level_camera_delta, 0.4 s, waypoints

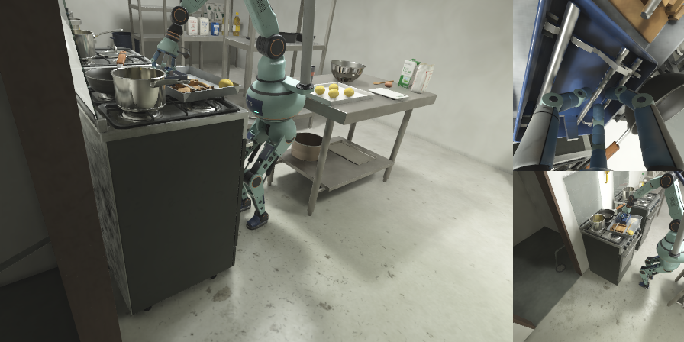R -390 346 1410, -29 92 -28, -66 -40 -64, 23, tips 0 -20 147, 17 10 146, -16 10 146. Base. Camera 1314, 5 49 87, 100 -10 0

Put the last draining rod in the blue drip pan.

R521451494500500500503t500500500i502501500m499500500
